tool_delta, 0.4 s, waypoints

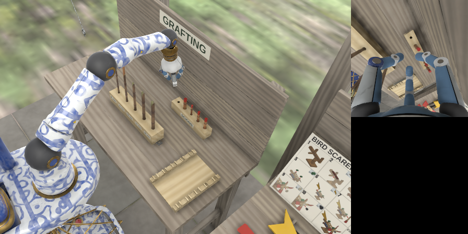R 39 1063 1073, 13 98 12, 93 -7 -37, 30, tips 0 -23 146, 20 11 147, -20 11 147. Base. Camera 2067, 3 78 63, 100 -4 0

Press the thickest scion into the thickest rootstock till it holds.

R504553602499502501499t500500500i500499500m500500500 B500500500
